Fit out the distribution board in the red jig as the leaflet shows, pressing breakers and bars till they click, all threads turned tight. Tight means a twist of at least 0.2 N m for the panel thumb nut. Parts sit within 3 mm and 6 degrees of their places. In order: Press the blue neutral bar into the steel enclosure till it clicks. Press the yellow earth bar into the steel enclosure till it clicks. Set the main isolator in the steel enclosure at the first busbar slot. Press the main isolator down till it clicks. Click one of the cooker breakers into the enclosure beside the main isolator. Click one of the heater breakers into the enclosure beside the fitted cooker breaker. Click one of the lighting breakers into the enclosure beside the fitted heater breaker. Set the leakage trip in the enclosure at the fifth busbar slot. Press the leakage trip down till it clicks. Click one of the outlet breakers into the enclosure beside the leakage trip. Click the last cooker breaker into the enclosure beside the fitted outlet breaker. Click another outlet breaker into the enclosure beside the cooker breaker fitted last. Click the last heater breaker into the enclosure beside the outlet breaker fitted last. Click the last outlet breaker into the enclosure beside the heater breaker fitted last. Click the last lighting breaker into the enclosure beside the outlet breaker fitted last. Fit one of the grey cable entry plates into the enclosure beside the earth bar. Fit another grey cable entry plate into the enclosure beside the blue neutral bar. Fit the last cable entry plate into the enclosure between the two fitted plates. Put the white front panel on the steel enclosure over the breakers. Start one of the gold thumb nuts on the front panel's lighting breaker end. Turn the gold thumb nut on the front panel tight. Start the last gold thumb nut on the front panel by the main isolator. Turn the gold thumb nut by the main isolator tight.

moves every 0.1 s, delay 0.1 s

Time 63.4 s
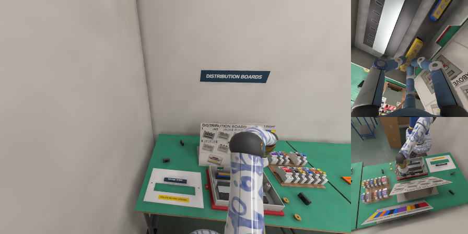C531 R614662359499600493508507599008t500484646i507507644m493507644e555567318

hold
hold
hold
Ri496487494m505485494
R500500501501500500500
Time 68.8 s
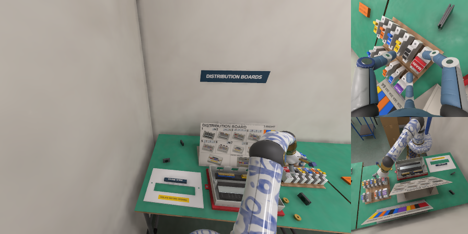C531 R670652362554584497416554504064t500460646i534520647m466520646e573575317

R500511500500499500500
R500513500
R500512500t500502500i498498500m502499500
R500509500t500508500i493496500m507496500
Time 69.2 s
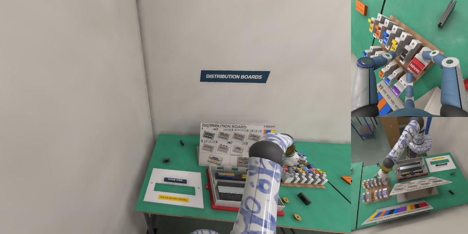C531 R670657362554584497416554504064t500460646i534520647m466520646e574576318

R500506500t500503500i499499500m501499500
R499503500t500504499i494497499m506496499
Rt500507498i490494497m510494497
Rt500509498i488493497m512493497
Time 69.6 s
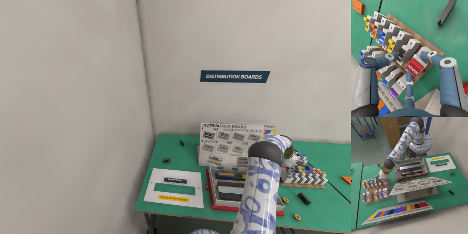C531 R670659363554584498416554504053t500465646i530517646m470517646e574577318

Ri489494497m511494497
Rt500504499
hold
Rt500501500
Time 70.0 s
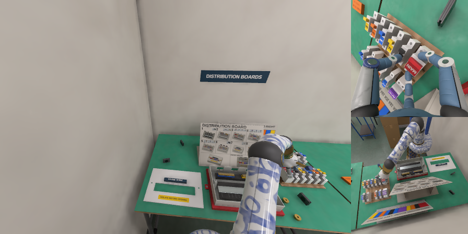C531 R670659363554584497416554504043t500474644i528513646m471513646e574577318

R500497500
R500488499
R500477499e495492497
R499470499
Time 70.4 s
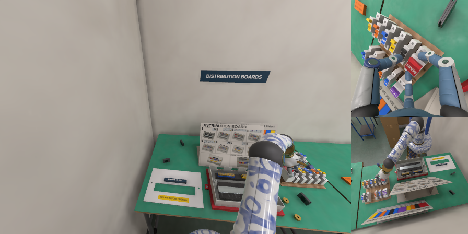C531 R670656362554584498416554504043t500474644i528513646m471513646e574577318

R498468500
R495468499
R488468497
R474476494
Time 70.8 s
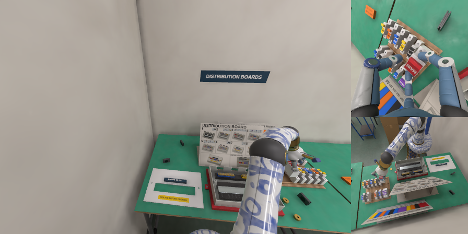C531 R668642362554584498416554504043t500474644i528513646m471513646e571572315

R462486492
R454496491500501500500
R450502489
R449505488e463481488
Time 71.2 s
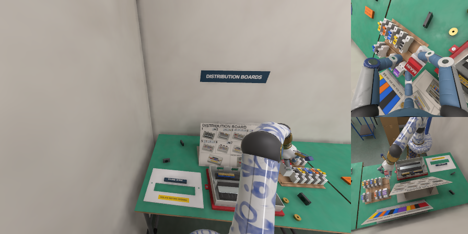C531 R652637358555584498417555504043t500474644i528513646m471513646e559561310

R449505489e464484487
R450506489499501501500e467486486
R450506489
R449505489
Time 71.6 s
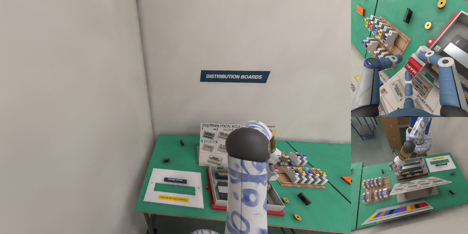C531 R630639353555584498417555504043t500474644i528513646m471513646e544553304

R449505489499501501500
R449506489
R449506489
R449505489e478493479
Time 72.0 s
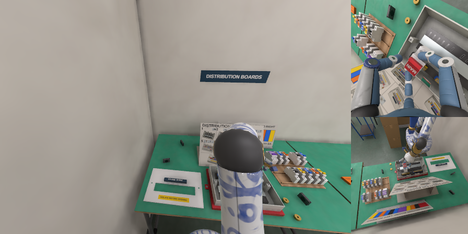C531 R608641349555584497416555505043t500474644i528513646m471513646e532547295

R449505488e480494480
R449505489499501501500
R450505489
R452508489
